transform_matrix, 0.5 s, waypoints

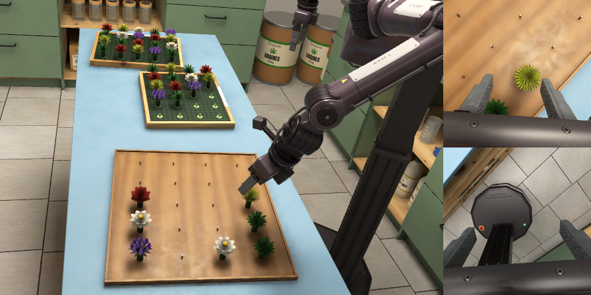R 307 -155 205, 0 0 -100, 0 -100 0, 110. L 183 544 105, 40 -13 -91, -32 -95 0, 62. Base. Camera -7 1368 780, 27 -77 -57, -90 -42 14
right matrix: 1.000 0.000 -0.002 0.307 0.000 -1.000 -0.001 -0.155 -0.002 0.001 -1.000 0.205; gripper: 0.110
left matrix: 0.858 -0.322 0.399 0.183 -0.294 -0.947 -0.132 0.544 0.421 -0.004 -0.907 0.105; gripper: 0.062
base: 0.000 0.000 0.000

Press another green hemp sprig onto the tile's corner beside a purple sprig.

right matrix: 1.000 0.000 -0.002 0.308 0.000 -1.000 -0.001 -0.155 -0.002 0.001 -1.000 0.205
left matrix: 0.850 -0.346 0.396 0.115 -0.314 -0.938 -0.145 0.601 0.422 -0.001 -0.907 0.088
